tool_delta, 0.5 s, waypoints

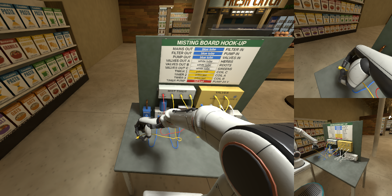R -52 616 407, -38 89 -26, -57 0 82, 0, tips 24 53 155, 26 78 157, 9 64 89, -14 62 79, -31 60 72. Base. Camera 1584, 0 59 81, 100 0 0

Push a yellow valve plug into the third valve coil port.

R533542392499500504501t504523487i505478485m500500500r500500500l501500500
